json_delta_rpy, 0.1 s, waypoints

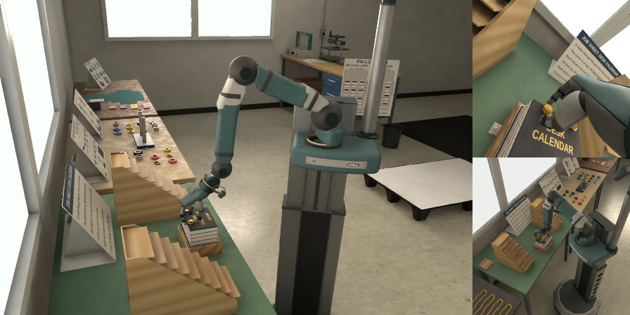R 231 -457 960, 0 0 -100, 32 -95 0, 15, tips 15 26 124, 16 67 126, 7 45 70. Base. Camera 1455 -83 1750, -91 -16 -38, -18 98 2

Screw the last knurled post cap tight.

{"arm": {"position": {"x": -0.5, "y": -0.6, "z": 1.0}, "rotation": {"roll": 0.4, "pitch": 0.2, "yaw": -0.3}, "grip": 0.11, "thumb": {"thumb_x": -13.0, "thumb_y": 4.0, "thumb_z": 0.0}, "index": {"index_x": 12.0, "index_y": -3.0, "index_z": 0.0}, "middle": {"middle_x": 0.0, "middle_y": -0.1, "middle_z": -0.8}}, "base": {"forward": 0.8, "left": 0.0, "turn_left": 0.0}}
